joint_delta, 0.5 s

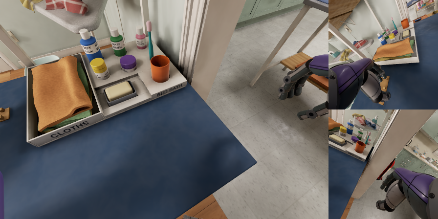R joints 113 87 -61 144 81 -71 39, 405 -228 122, 0 0 -100, 94 35 0, 34, tips 15 22 124, 21 71 126, 4 71 125, -12 72 122. L joints -14 48 85 117 96 -91 -27, 272 500 91, 0 0 -100, -96 28 0, 36, tips 15 -21 124, 24 -72 125, 6 -72 125, -10 -40 66. Torso joints 266. Base. Head 8 56. Camera 197 10 355, 55 8 -83, 14 -99 0

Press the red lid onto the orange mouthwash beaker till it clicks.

R500500500500500499500500t500499500i500500500m500500500r500500500 L482431578402455473437501t500500500i500500500m500500500r500501500 B500500500 E500499
